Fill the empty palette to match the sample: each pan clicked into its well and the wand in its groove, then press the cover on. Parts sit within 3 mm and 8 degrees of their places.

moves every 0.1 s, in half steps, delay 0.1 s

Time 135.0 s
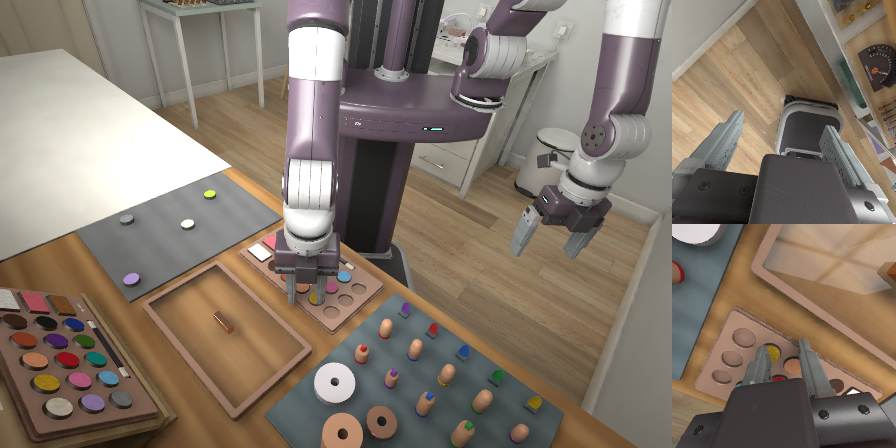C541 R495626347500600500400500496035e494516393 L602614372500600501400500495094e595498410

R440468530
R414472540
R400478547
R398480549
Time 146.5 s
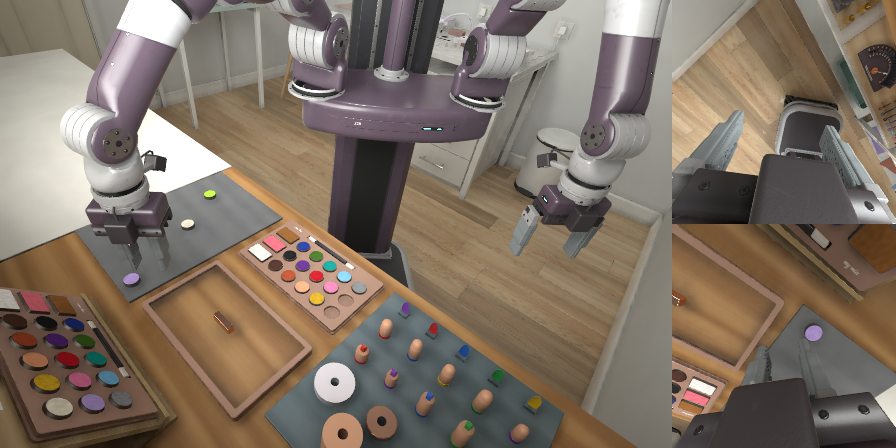C541 R428617351501600500400501494035e456519399 L602613372500600501400500495094e595498410

R468510498
R488502500
hold
hold
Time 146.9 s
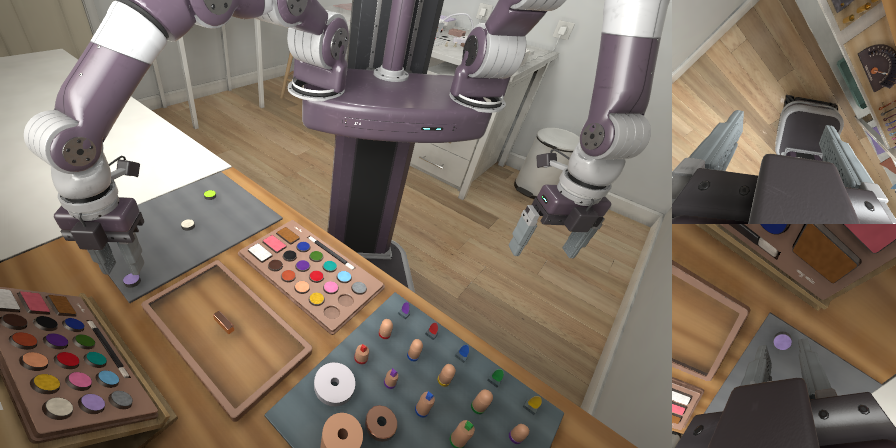C541 R419620351501600501400501496035e451524399 L602613372500600501400500495094e595498410

hold
hold
R504496501
hold
hold
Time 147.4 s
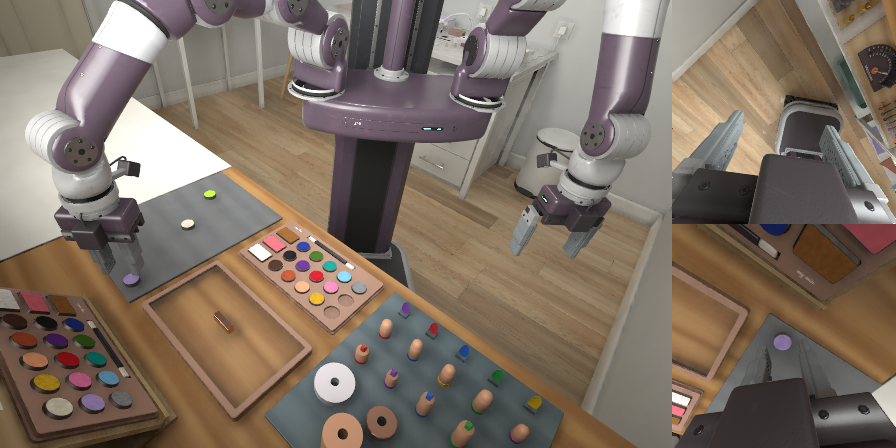C541 R419620351500600500400500496035e451524399 L602613372500600501400500495094e595498410

hold
R504518501
R506536499
R506536501
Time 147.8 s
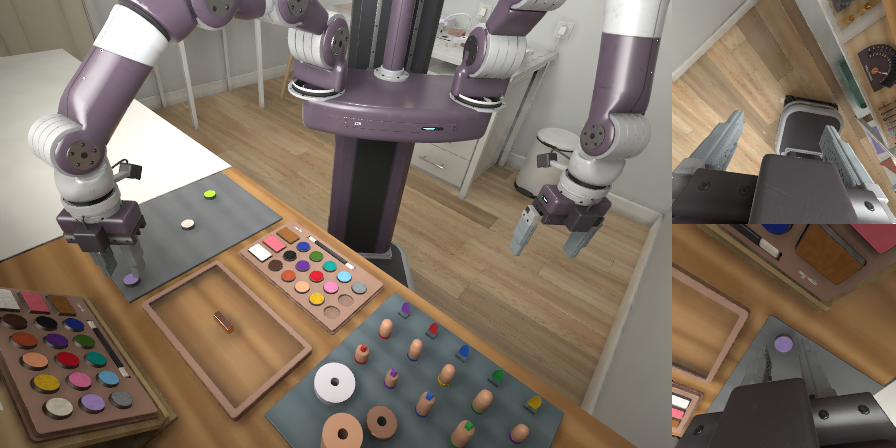C541 R420622351500600500400500496035e451525399 L602613372500600501400500495094e595498410

R502524500
hold
R502502502
hold
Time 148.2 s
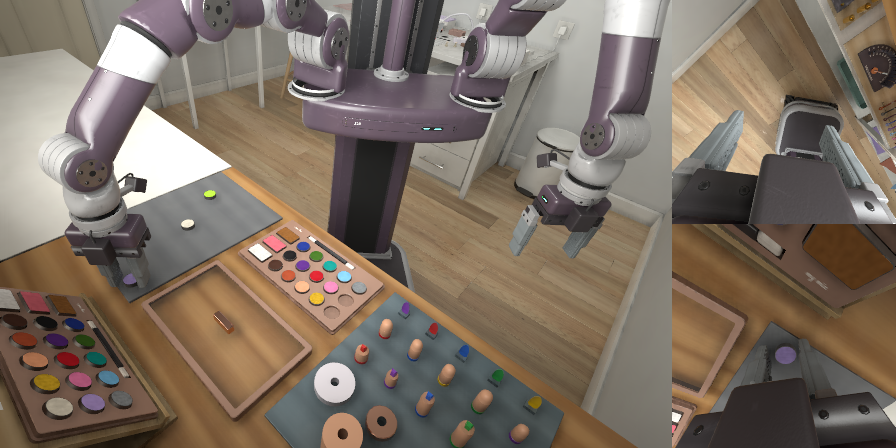C541 R420627350500600500400500496035e451529397 L602613372500600501400500495094e595498410

hold
R500496502498500500465
hold
hold
hold
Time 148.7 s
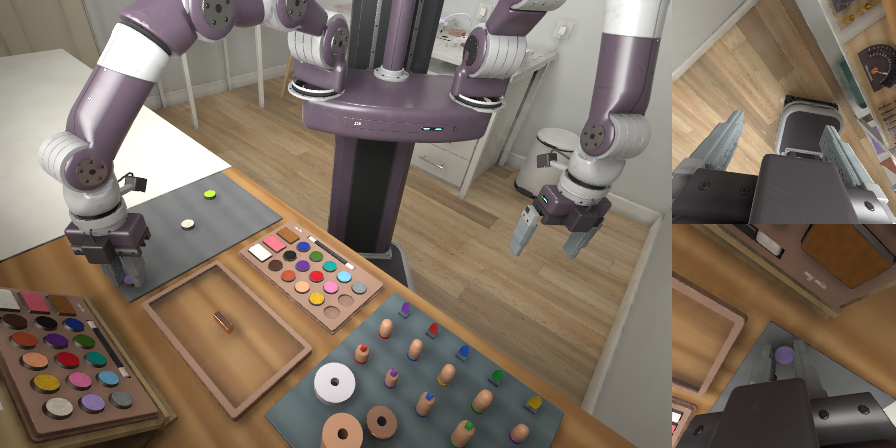C541 R420627350500600500400500496024e450529398 L602613372500600501400500495094e595498410

hold
R502488500
R504478501
R518470501
R536466500
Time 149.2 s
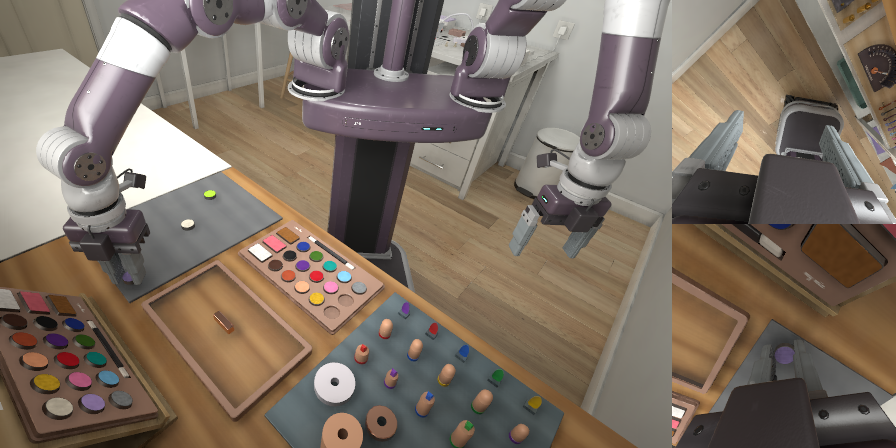C541 R420625350500600500400500496024e451527398 L602613372500600501400500495094e595498410

R569466500
R598470499502500500500
R612476499
R616480498
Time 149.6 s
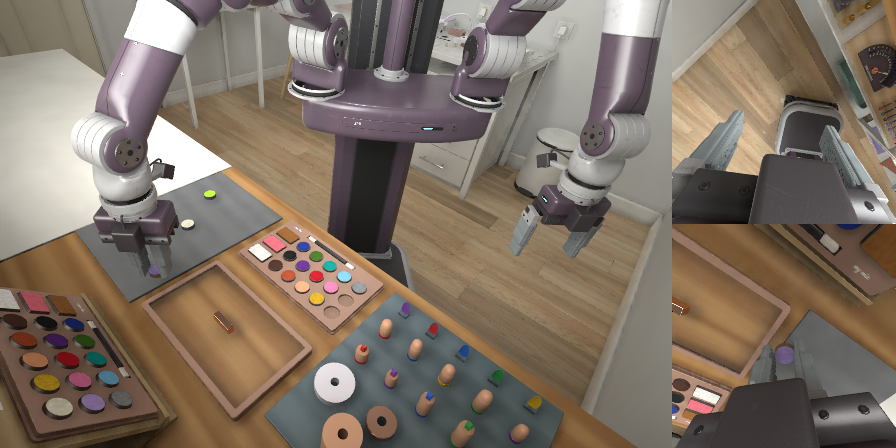C541 R436619350499600500400499496024e459519398 L602613372500600501400500495094e595498410

R616484498
R616486498
R616490500
R618492498
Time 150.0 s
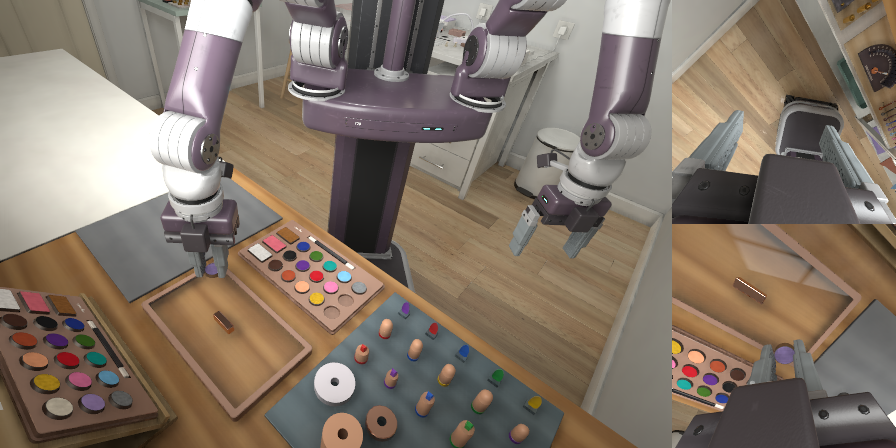C541 R460616349499600500400499496024e472511398 L602613372500600501400500495094e595498410

R616498498
R616502498
R614504498
R614506498
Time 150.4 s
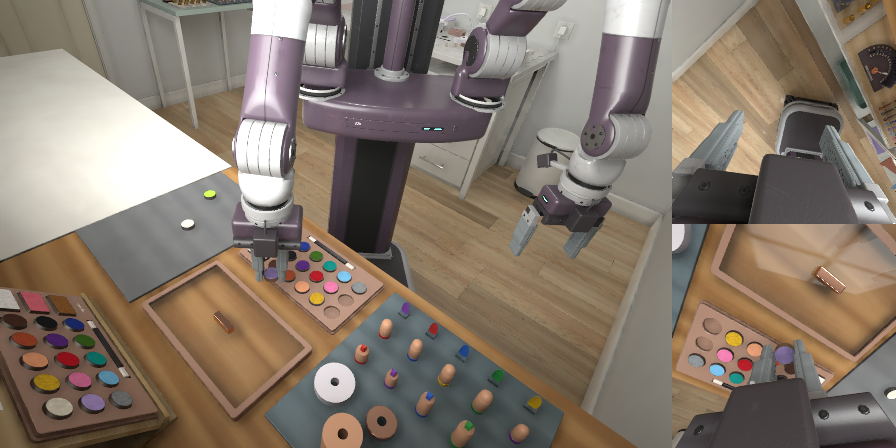C541 R484616349499600500400499496024e485509398 L602613372500600501400500495094e595498410

R616510498
R612512497
R590516498
R565518499
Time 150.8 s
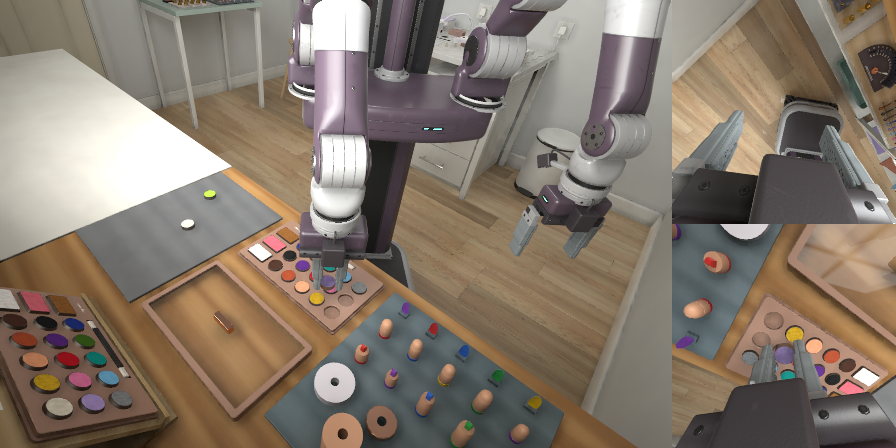C541 R507618348500600500400500496024e499511396 L602613372500600501400500495094e595498410

R535512500
hold
hold
hold
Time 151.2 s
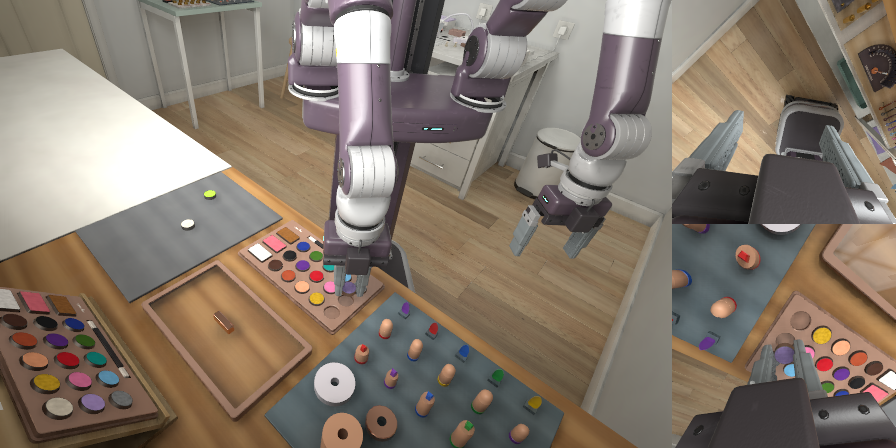C541 R513620348500600500400500496024e504513396 L602613372500600501400500495094e595498410

hold
R500498502500500502500
R498500502
hold
hold
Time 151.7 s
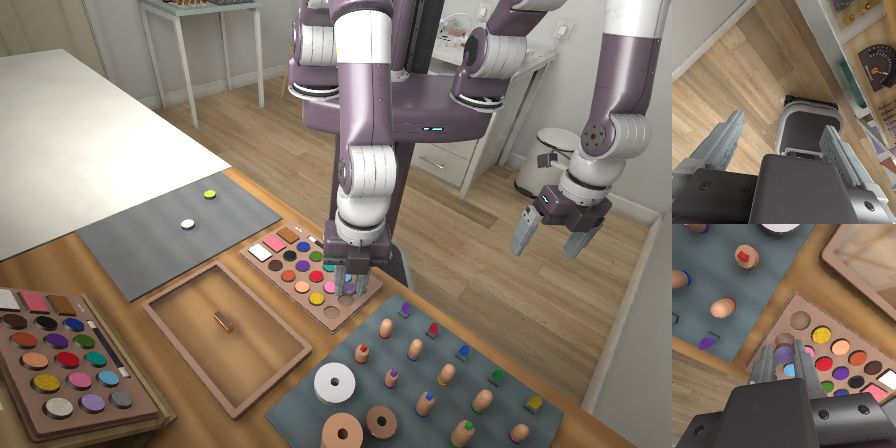C541 R513620348500600500400500496024e504513396 L602613372500600501400500495094e595498410

hold
R500516500
R500534500
R500534502
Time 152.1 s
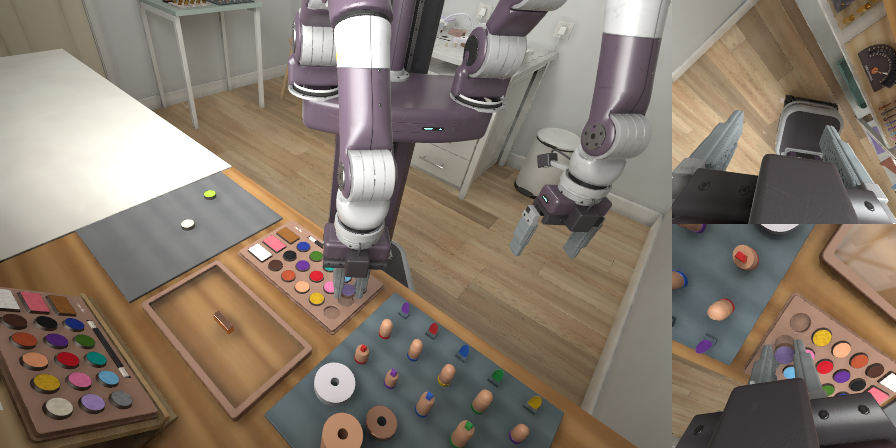C541 R513623347500600500400500496024e504514395 L602613372500600501400500495094e595498410

R500522502
R500514502
R500512502
R500508500
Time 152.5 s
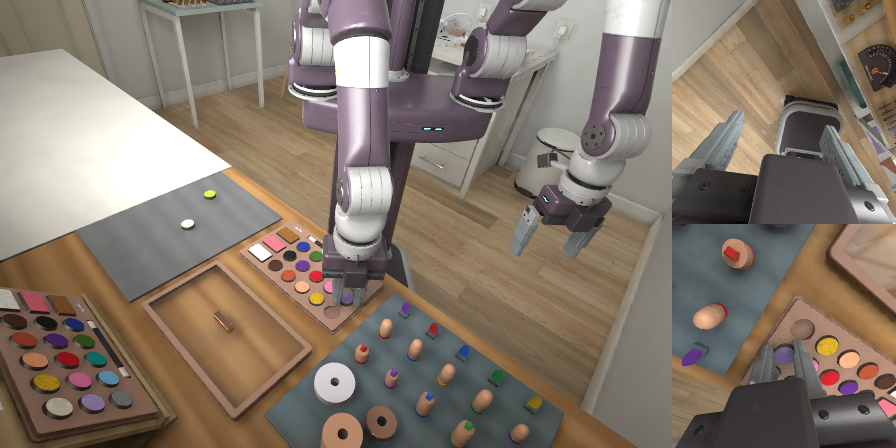C541 R513628348500600500400500496024e504518393 L602613372500600501400500495094e595498410

hold
hold
hold
R500500502498500500515
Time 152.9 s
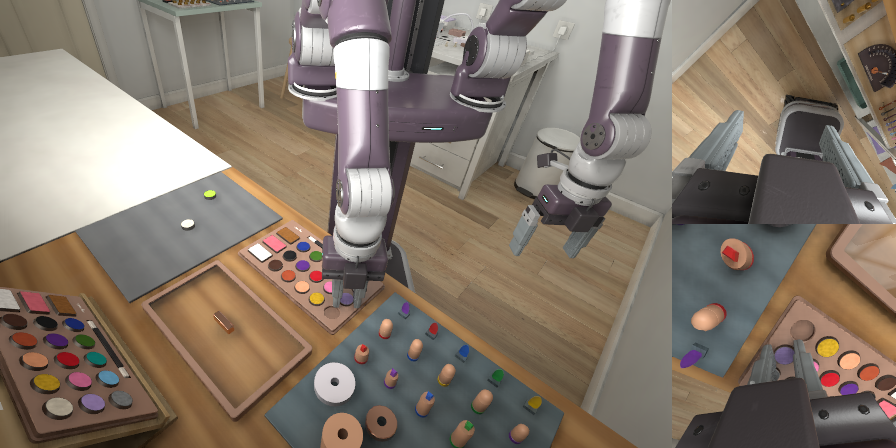C541 R513628348499600500400499496024e504519393 L602613372500600501400500495094e595498410

R500498502498500500511
hold
R500494502
R500488502
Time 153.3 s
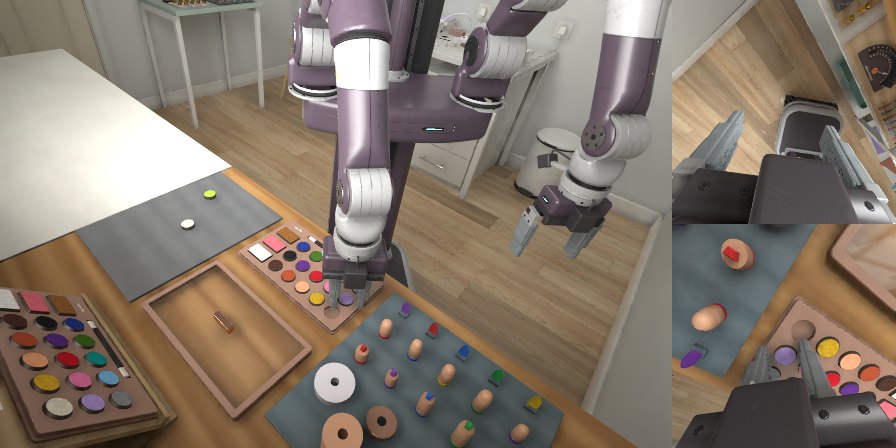C541 R513628348500600500400499496035e504519393 L602613372500600501400500495094e595498410

R498478502
R486468508
R469464517
R440464532
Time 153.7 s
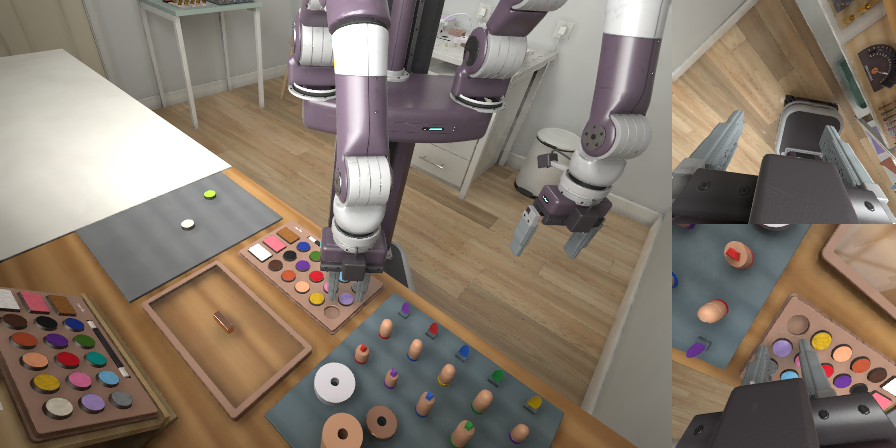C541 R512624348500600499400500496035e503515394 L602613372500600501400500495094e595498410

R415470544
R402474550
R399478553
R399482553502500500500
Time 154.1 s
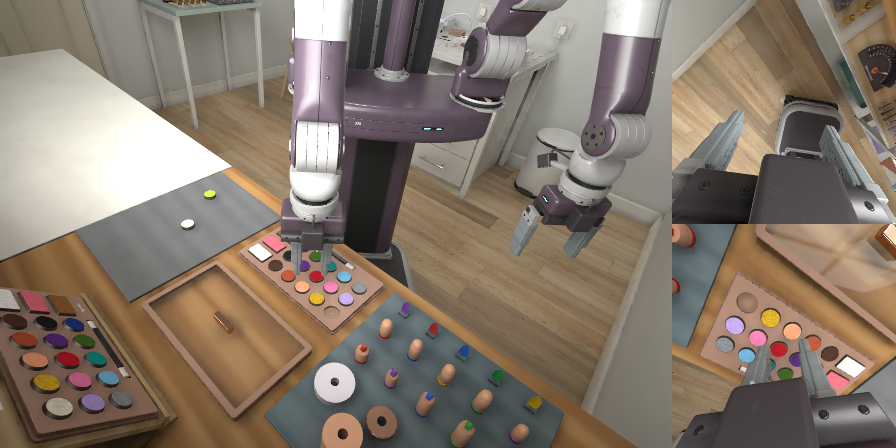C541 R494617357500600499400500496035e494507400 L602613372500600501400500495094e595498410

R399486553
R400490551
R400494551
R399496553
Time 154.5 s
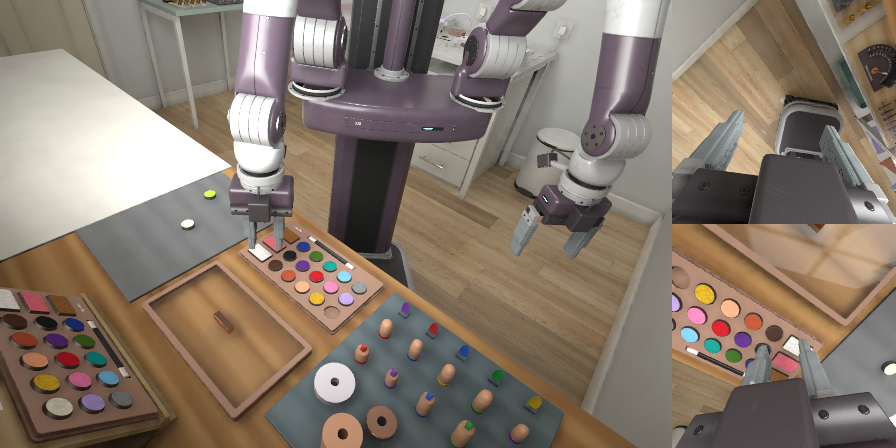C541 R473615367500600499400500496035e482501407 L602613372500600501400500495094e595498410

R399500553
R399504553
R399508553
R399510553
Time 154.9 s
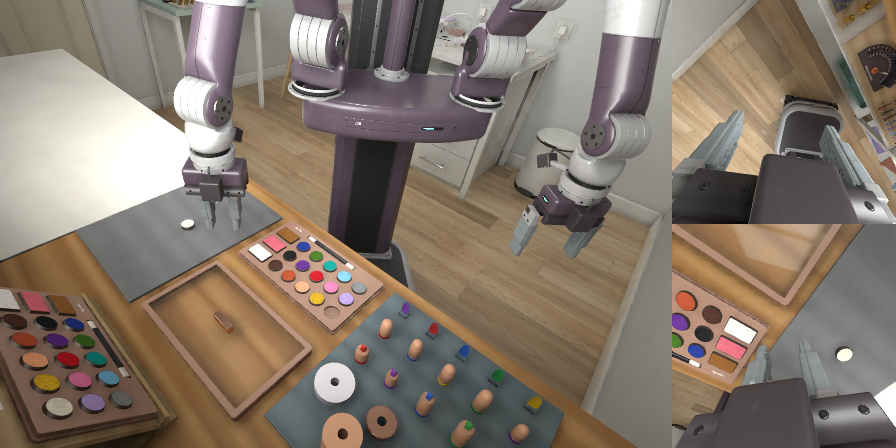C541 R452616378500600499400500496035e470500412 L602613372500600501400500495094e595498410

R402512550
R419516543
R442518530
R471512517500500500500
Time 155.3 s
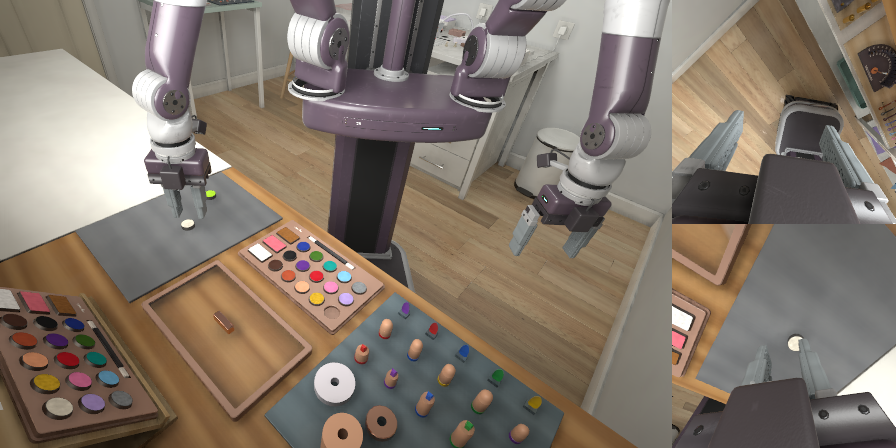C541 R434619387500600500400500496035e458502417 L602613372500600501400500495094e595498410

hold
hold
hold
hold
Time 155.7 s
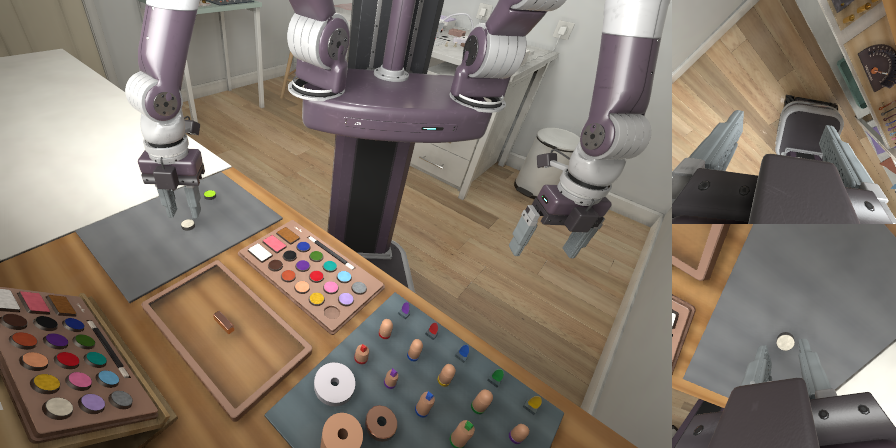C541 R432620388501600500400501496035e455504417 L602613372500600501400500495094e595498410

R500520502
R498538502
R498538502
R500524502
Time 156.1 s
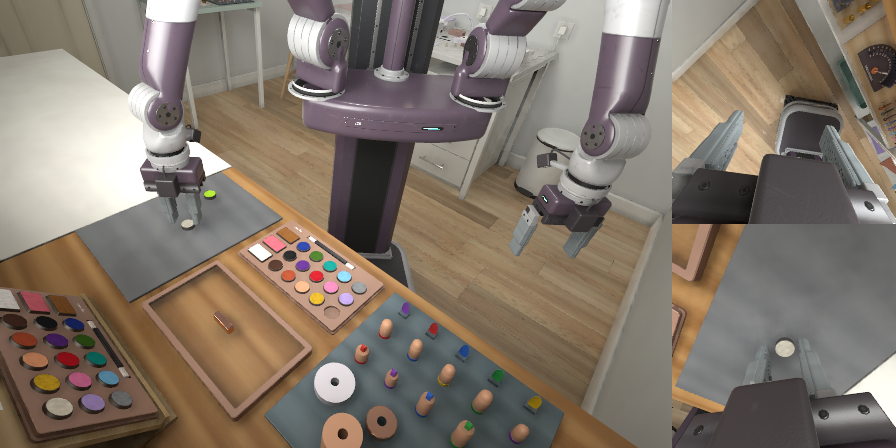C541 R431625388501600500400501496035e454507416 L602613372500600501400500495094e595498410

R502510502
hold
hold
hold
R502500502500500502465
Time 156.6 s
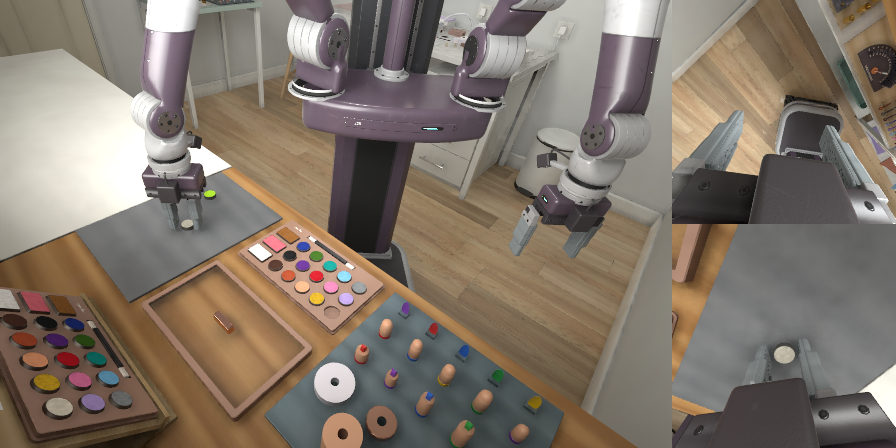C541 R431627388500600500400500496035e453509414 L602613372500600501400500495094e595498410

hold
hold
R500496500
hold
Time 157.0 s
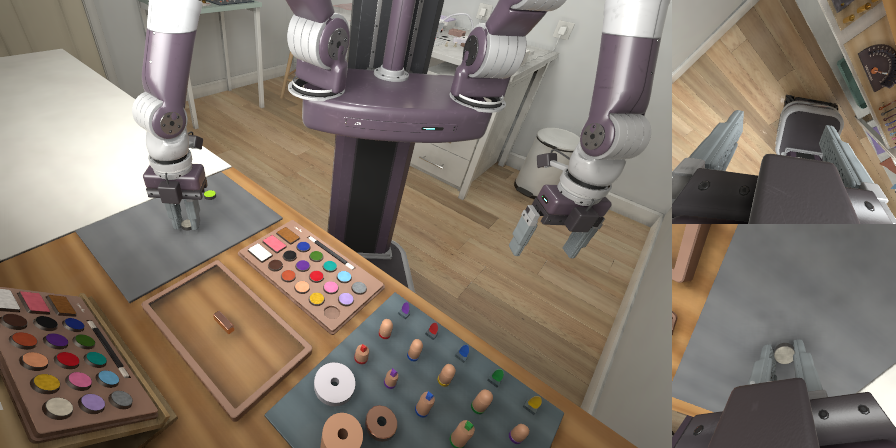C541 R431628388500600500400500496024e453509414 L602613372500600501400500495094e595498410

R500488500
R504478501
R513470494
R529468485
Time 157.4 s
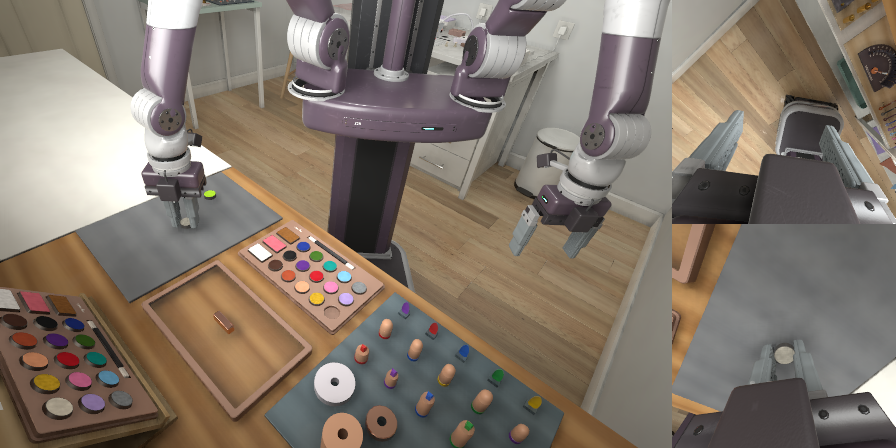C541 R431625388499600499400499496024e454508415 L602613372500600501400500495094e595498410

R557468467
R577472453
R591476445
R593480443500500498500
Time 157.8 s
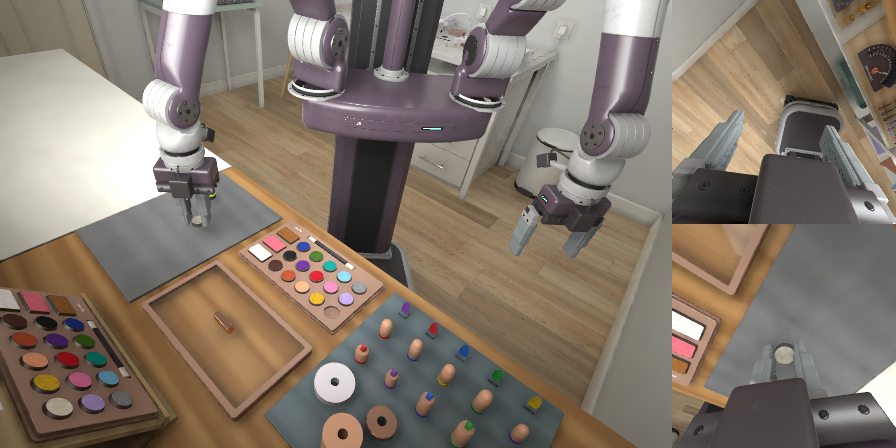C541 R442619382499600500400499496024e462503413 L602613372500600501400500495094e595498410

R593484443
R593488443
R596490442
R596494442
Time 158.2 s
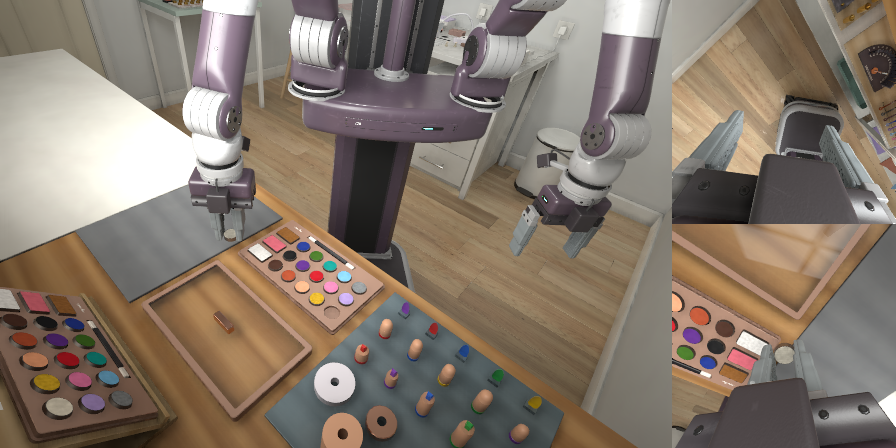C541 R461616370499600500400499496024e474502408 L602613372500600501400500495094e595498410

R594498441
R594502441
R593504443
R593506443
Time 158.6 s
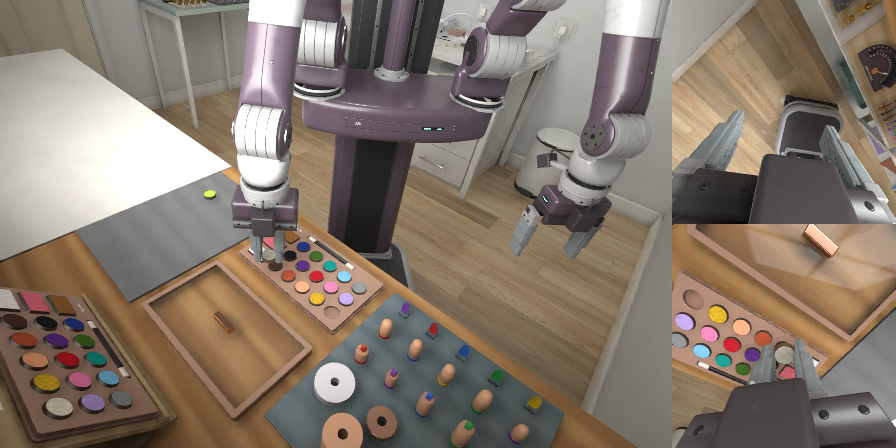C541 R481616357499600500400499496024e485505402 L602613372500600501400500495094e595498410

R593510443
R591514443
R573518454
R552518469
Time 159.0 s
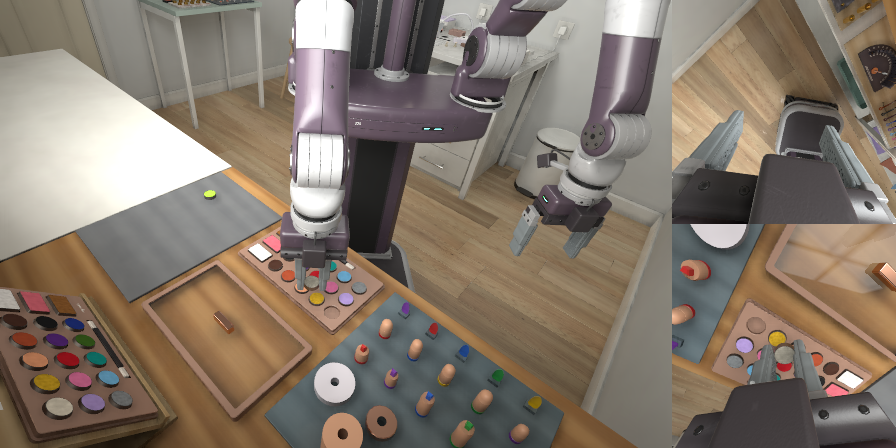C541 R500618345499600500400499496024e496512395 L602613372500600501400500495094e595498410

R527512484
hold
hold
hold
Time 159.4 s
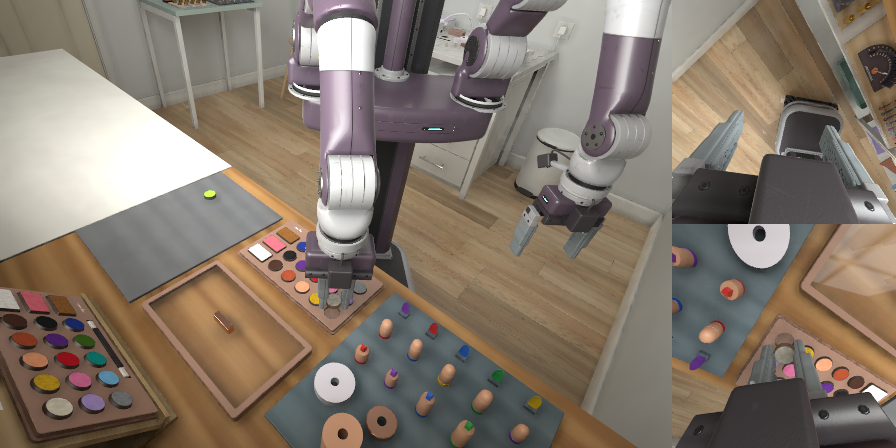C541 R507620341500600500400500496024e500517392 L602613372500600501400500495094e595498410

R500518502
R500534502
R499534504
R500522502
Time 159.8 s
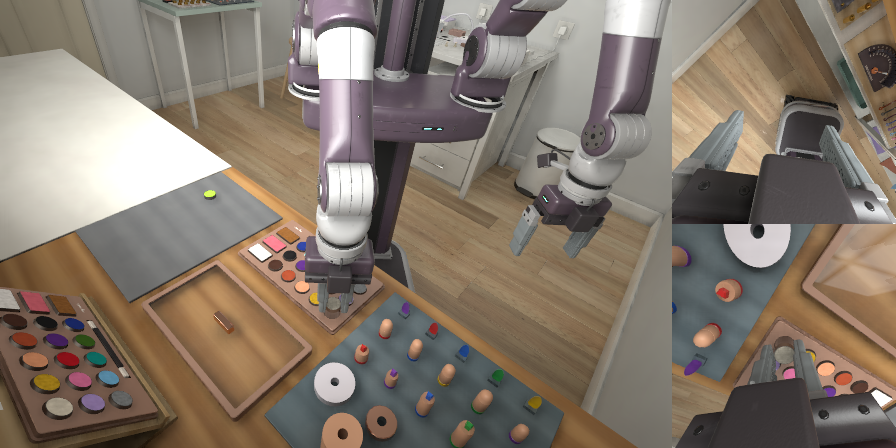C541 R507623341500600500400500496024e500519391 L602613372500600501400500495094e595498410

R500516502
R500512502
hold
hold
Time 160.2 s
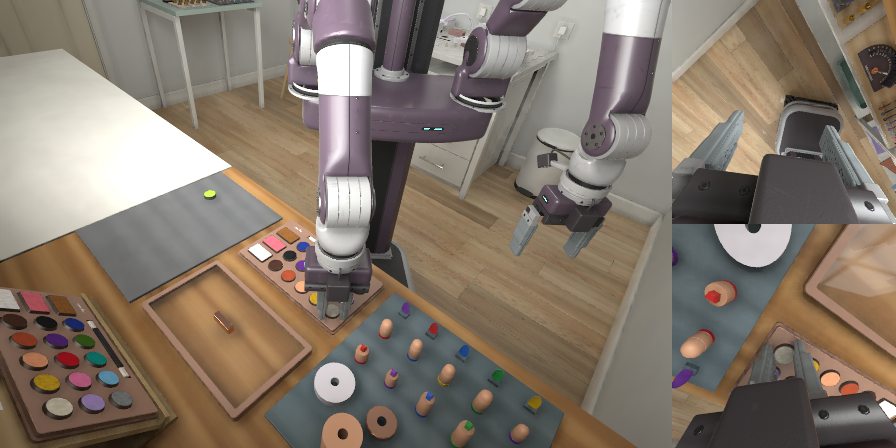C541 R507628341500600500400500496024e500522390 L602613372500600501400500495094e595498410

R500502502502502500514
R500498502502502500510
R500496502500500502500
hold
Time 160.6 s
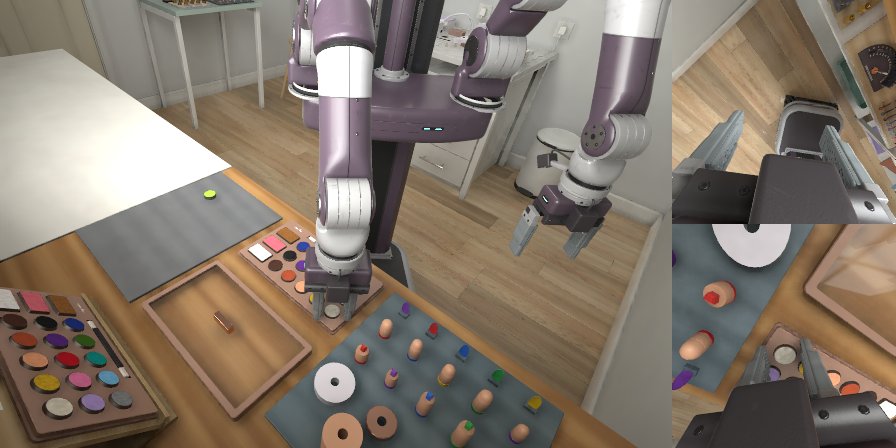C541 R507628341500600500400500497034e500522390 L602614372500600501400500495094e595498410

R500488502
R498476500500498500500
R490458498500490498500
R478444496500480498500
